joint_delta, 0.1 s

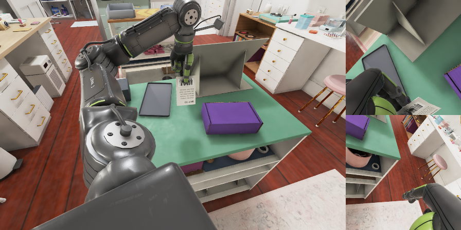R joints 102 58 -85 114 91 -67 18, 463 -173 936, 0 0 -100, 77 64 0, 96, tips 15 -12 123, 24 104 125, 6 106 126, -10 40 66, -21 39 60. L joints 67 90 -43 104 84 -112 78, 336 490 931, -17 -40 -90, -33 -83 44, 0, tips 14 -35 124, 23 -46 124, 3 -45 123, -10 -43 56, -22 -42 51. Torso joints 263. Base. Head 62 45. Camera 59 73 1239, 33 62 -71, 88 -47 0

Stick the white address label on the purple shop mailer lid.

R497500502501499500500500t501500500i500502500m500500500r500500499l501500500 L542424472488476471539500t499485495i498506497m502508495r500500500l500500500 T501 B500500500
